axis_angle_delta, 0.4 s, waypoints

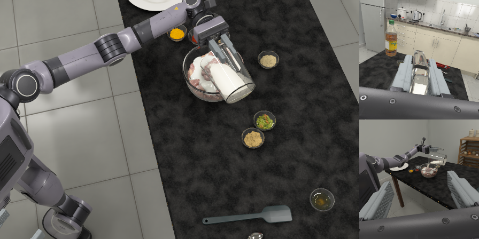R 339 -60 419, -3 100 -7, 100 3 8, 94. L 472 660 293, 86 -51 -2, -51 -86 -2, 26. Camera 874 -172 1568, -28 40 -87, 85 52 -4

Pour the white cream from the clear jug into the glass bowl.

right position: 0.0 0.0 0.0
left position: -1.7 1.3 0.7; rotation: -0.49 -0.84 0.23 8.4; gripper: 0.0
